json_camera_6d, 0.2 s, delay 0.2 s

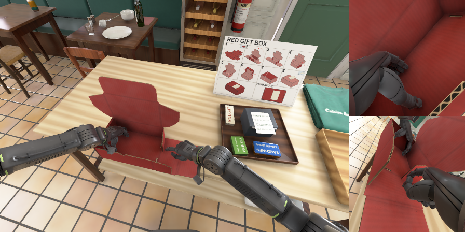R 17 167 662, -21 48 85, -76 -63 17, 0, tips 28 66 80, 24 94 101, 5 33 54, -8 32 49, -18 31 46. L -234 115 716, 0 63 78, -40 72 -57, 66, tips 11 1 104, 17 -78 106, 4 -78 105, -10 -79 102, -23 -80 90. Base. Head 0 50. Camera 1418, 0 -64 -77
{"right": {"position": [0.017, 0.167, 0.662], "rotation": [-0.618, 0.609, -0.497, -0.757, -0.632, 0.168], "gripper": 0.000, "thumb": [0.028, 0.066, 0.080], "index": [0.024, 0.094, 0.101], "middle": [0.005, 0.033, 0.054], "ring": [-0.008, 0.032, 0.049], "little": [-0.018, 0.031, 0.046]}, "left": {"position": [-0.234, 0.115, 0.716], "rotation": [0.917, 0.309, -0.252, -0.399, 0.717, -0.572], "gripper": 0.066, "thumb": [0.011, 0.001, 0.104], "index": [0.017, -0.078, 0.106], "middle": [0.004, -0.078, 0.105], "ring": [-0.010, -0.079, 0.102], "little": [-0.023, -0.080, 0.090]}, "base": [0.000, 0.000, 0.000], "head": [-0.001, 0.878]}

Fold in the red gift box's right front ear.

{"right": {"position": [0.058, 0.239, 0.612], "rotation": [-0.483, 0.674, -0.560, -0.842, -0.533, 0.084], "gripper": 0.000, "thumb": [0.027, 0.066, 0.080], "index": [0.024, 0.093, 0.102], "middle": [0.005, 0.033, 0.054], "ring": [-0.008, 0.031, 0.050], "little": [-0.019, 0.031, 0.046]}, "left": {"position": [-0.236, 0.122, 0.723], "rotation": [0.918, 0.307, -0.252, -0.397, 0.729, -0.557], "gripper": 0.065, "thumb": [0.012, -0.002, 0.105], "index": [0.017, -0.078, 0.106], "middle": [0.004, -0.079, 0.105], "ring": [-0.010, -0.079, 0.102], "little": [-0.023, -0.079, 0.090]}, "base": [0.000, 0.000, 0.000], "head": [-0.001, 0.878]}
